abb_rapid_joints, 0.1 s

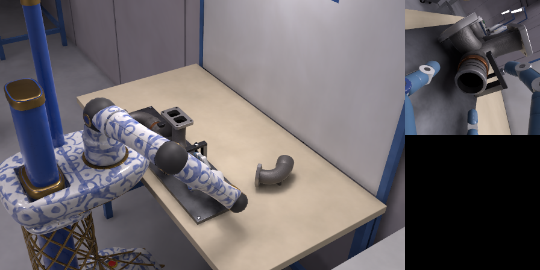R joints 80 84 40 86 6 85 -80, 362 -126 68, 1 99 -16, 86 7 50, 105, tips 0 -61 147, 52 30 147, -52 30 147. Torso joints 580. Base. Camera -395 -1320 1231, 44 68 -58, 85 -53 2
MoveAbsJ [79.9,84.3,39.8,86.0,6.1,84.5,-79.5], vmax, fine, tool0;
g_MoveTo 104.8;
Set_thumb [0.0,-61.1,146.9];
Set_index [51.9,30.0,146.6];
Set_middle [-52.1,30.3,147.0];
Set_torso [580.2];
Set_base [0.0,0.0,0.0];

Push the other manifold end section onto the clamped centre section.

MoveAbsJ [79.5,77.4,40.0,86.2,4.8,82.0,-77.6], vmax, fine, tool0;
g_MoveTo 135.6;
Set_thumb [0.0,-79.0,146.9];
Set_index [67.9,39.0,146.6];
Set_middle [-68.1,39.3,147.0];
